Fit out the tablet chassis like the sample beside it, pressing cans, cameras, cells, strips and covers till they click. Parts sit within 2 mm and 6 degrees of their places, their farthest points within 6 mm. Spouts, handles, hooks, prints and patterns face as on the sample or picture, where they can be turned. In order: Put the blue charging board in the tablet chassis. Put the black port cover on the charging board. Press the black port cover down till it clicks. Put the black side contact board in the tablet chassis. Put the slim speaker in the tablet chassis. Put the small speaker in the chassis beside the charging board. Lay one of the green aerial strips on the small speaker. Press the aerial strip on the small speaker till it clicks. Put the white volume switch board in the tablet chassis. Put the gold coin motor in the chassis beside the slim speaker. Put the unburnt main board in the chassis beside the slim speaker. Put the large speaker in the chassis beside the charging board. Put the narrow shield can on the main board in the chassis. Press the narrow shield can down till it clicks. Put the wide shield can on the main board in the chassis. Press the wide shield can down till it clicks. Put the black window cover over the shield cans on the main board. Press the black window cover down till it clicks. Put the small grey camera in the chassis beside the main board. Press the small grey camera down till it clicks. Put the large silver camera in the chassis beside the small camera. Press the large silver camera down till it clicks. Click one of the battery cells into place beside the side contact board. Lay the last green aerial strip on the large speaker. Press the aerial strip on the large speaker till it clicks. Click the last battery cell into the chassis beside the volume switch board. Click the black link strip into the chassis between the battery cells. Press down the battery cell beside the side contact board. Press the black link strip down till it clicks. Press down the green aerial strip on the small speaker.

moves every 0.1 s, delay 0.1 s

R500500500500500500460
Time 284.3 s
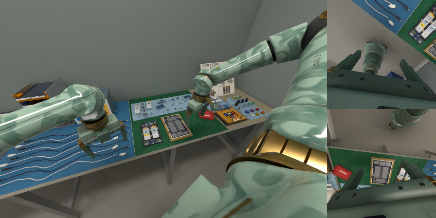C537 R540595359500600500421500438110e589498326 L448590315500600500578500562110e403538258

R500501501500503500460 L494500491
R501503505500507500460 L484499478
R501507510500515500460 L466499455
R501511516500524500460 L447500432e445501435
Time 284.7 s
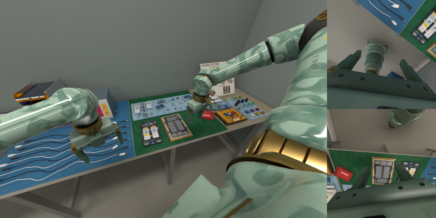C537 R540596360500600500417500444070e588499326 L444590308500600500578500562110e399538255

R501515520500530500460 L433500414e441504410
R502516523501533500500 L426500404e449505389
R503517524501534500500 L425500400e466504373
R503518524501535500460 L424500399e488503364
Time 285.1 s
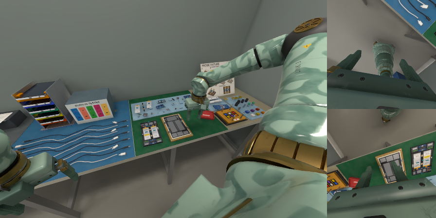C537 R541602369500600500401500485040e587504331 L417590273500600501578499562110e377539220

R503517524501534500482 L426500402
R503515521501530500500 L435501412498500500500
R502512518501524500500 L446500427
R502509513501516500500 L462500450
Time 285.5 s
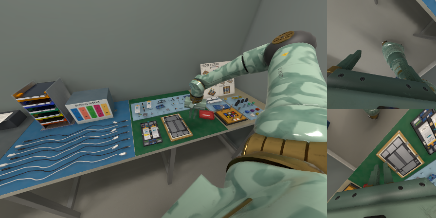C537 R542609379500600500405500530012e582510337 L389590236501600501578499562110e380539168

R501505508500510500500 L477500470
L490500487
R500500501
hold
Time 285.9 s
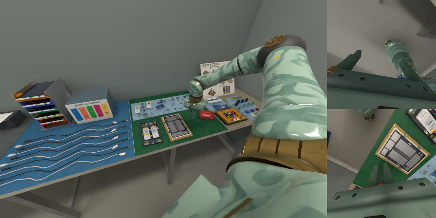C537 R542611382500600500409500542012e580512339 L380590224501600500578500562110e388536152

hold
hold
B499498502
B498494505
B497490509
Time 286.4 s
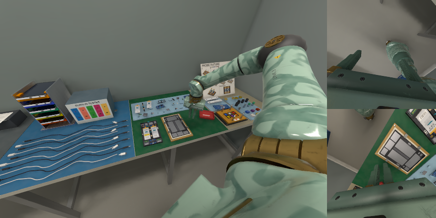C537 R542611382500600500409500542012e580512339 L380590224500600499578500562110e388536153

B496486512
B495482515
B494479518
B493476522
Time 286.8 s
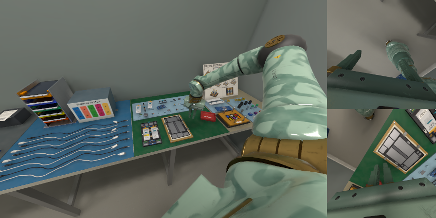C537 R542611382500600500409500542012e580512338 L380590224500600499578500562110e386536153

B492472525
B491469527
B491466529
B490463532
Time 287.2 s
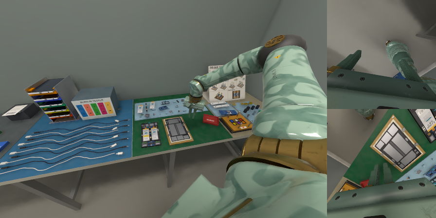C537 R542611382500600500409500542012e580512337 L380590224500600499578500562110e385536153

B490461534
B489459536
B488457538
B488455540
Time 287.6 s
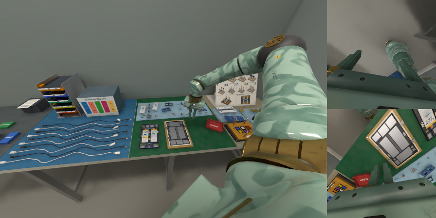C537 R542611382500600500409500542012e580512337 L380590224500600499578500562110e385536154

B488453541
B487451542
B487450543
B487450543
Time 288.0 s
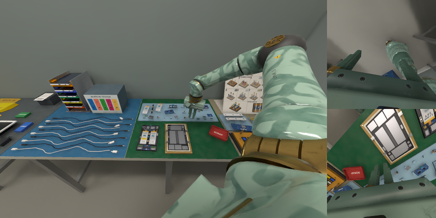C537 R542611382500600500409500542012e579512337 L380590224500600499578500562110e384536153

B487450543
B486450544
B487451543
B487450543
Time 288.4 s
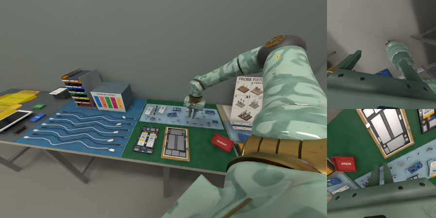C537 R542611382500600500409500542012e579512337 L380590224500600499578500562110e384536154

B487451542
B487453541
B488454541
B489456539
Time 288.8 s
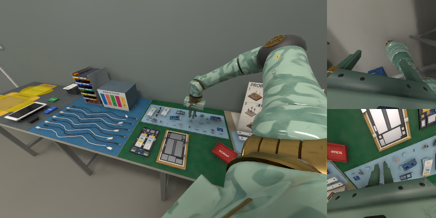C537 R542611382500600500409500542012e579512337 L380590224500600499578500562110e384536153

B489457537
B489459535
B489463533
B490466530
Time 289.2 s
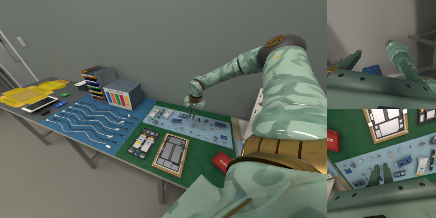C537 R542611382500600500409500542012e580512339 L380590224500600499578500562110e388536152

B491468528
B492471525
B493474523
B494478519
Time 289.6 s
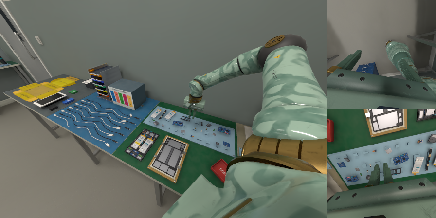C537 R542611382500600500409500542012e580512338 L380590224500600499578500562110e386536153

L499500499 B495482516
B496486512
B497489510
B498493506
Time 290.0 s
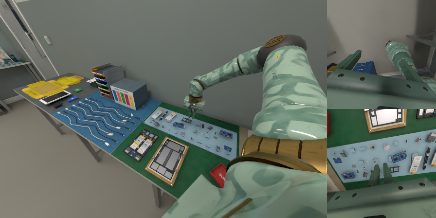C537 R542611382500600500409500542012e580512339 L380590224500600499578500562110e387536152

B499496503
hold
hold
hold
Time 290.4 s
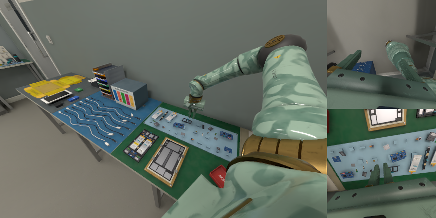C537 R542611382500600500409500542012e580512339 L380590224500600499578500562110e388536152

hold
R505503497
R511506493500501500503
R520512487
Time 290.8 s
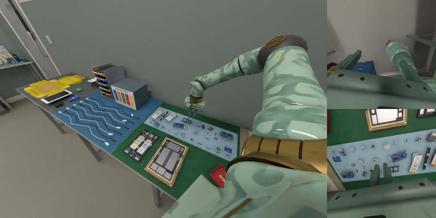C537 R543612381500600500409500542012e581512339 L380590224500600499578500562110e388536152

R528517482500501500500
R534521479500502500500
R538523476500502500500
R539524475500502500500
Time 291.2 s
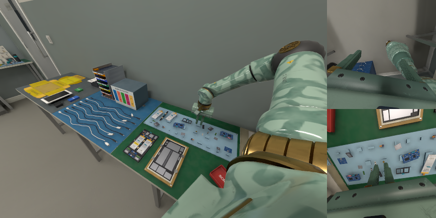C537 R555619374500600500410500544015e589515335 L380590224500600499578500562110e388536153

R539524475500502500500
R539524475500502500500
R540523475500503500500
R540523475
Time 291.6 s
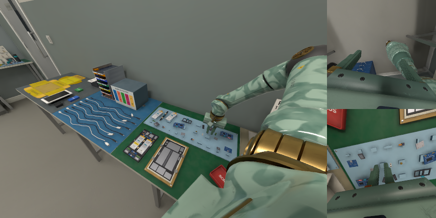C537 R571629364499600501412499547015e597516329 L380590224500600499578500562110e388536153

R540523475500502500500
R540524475500502500500
R539522476500502500500
R535516479500502499500
